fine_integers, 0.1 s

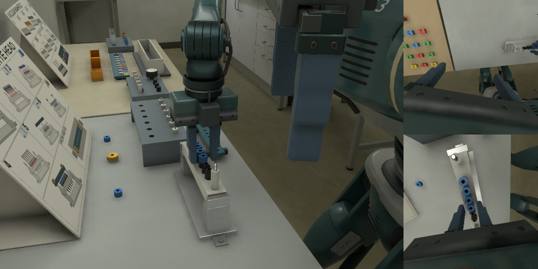R 366 38 112, 0 0 -100, -94 -34 0, 28. L 273 351 341, 0 0 -100, 0 -100 0, 110. Base. Camera 325 633 458, 7 -89 -46, -100 -7 0
36574,3768,11175,-25663,18090,-25,2821,27273,35142,34126,31411,30,19,11000,0,0,0

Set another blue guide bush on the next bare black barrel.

36575,3768,11575,-25659,18090,-23,2821,27262,35137,34144,31410,36,20,11000,-2,-2,0
